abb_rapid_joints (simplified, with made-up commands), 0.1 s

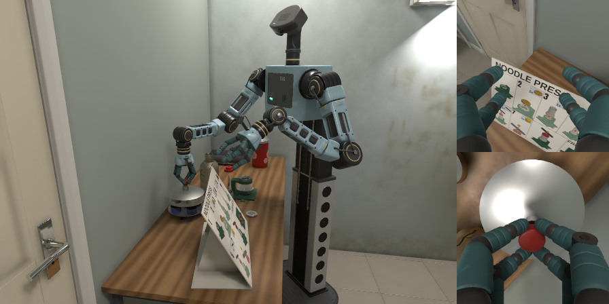R joints 36 9 -35 66 26 -93 27, 527 -137 160, 0 0 -100, 100 1 0, 5, tips 19 -12 130, 19 10 130, -19 7 130, -19 -8 130. L joints -8 28 2 136 15 -72 110, 501 281 379, 82 0 -57, 0 -100 0, 67, tips 19 42 131, 19 -42 131, -19 -42 131, -19 42 131. Torso joints 872. Base. Camera 901 1164 684, -40 -87 -28, -91 42 -1
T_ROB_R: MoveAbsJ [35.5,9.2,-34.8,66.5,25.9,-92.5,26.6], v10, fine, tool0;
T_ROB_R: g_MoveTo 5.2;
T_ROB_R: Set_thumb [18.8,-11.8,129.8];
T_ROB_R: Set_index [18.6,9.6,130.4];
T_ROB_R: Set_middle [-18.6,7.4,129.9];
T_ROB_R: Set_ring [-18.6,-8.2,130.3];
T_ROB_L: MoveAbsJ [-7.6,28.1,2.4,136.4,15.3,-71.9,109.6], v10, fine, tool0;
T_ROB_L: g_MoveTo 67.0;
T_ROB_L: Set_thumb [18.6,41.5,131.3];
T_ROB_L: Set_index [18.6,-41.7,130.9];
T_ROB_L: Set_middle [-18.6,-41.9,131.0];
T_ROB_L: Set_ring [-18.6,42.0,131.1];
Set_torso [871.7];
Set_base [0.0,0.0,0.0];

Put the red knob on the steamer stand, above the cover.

T_ROB_R: MoveAbsJ [33.1,4.9,-27.3,65.8,18.3,-93.9,58.7], v300, fine, tool0;
T_ROB_R: g_MoveTo 0.0;
T_ROB_R: Set_thumb [18.3,-5.0,127.1];
T_ROB_R: Set_index [20.6,-3.4,123.4];
T_ROB_R: Set_middle [-16.6,0.9,126.9];
T_ROB_R: Set_ring [-16.6,0.2,126.4];
T_ROB_L: MoveAbsJ [-7.5,28.1,2.3,136.3,15.3,-71.9,109.6], v10, fine, tool0;
T_ROB_L: g_MoveTo 67.2;
T_ROB_L: Set_thumb [18.6,41.3,131.4];
T_ROB_L: Set_index [18.6,-41.6,131.0];
T_ROB_L: Set_middle [-18.6,-41.8,130.9];
T_ROB_L: Set_ring [-18.6,41.9,131.0];
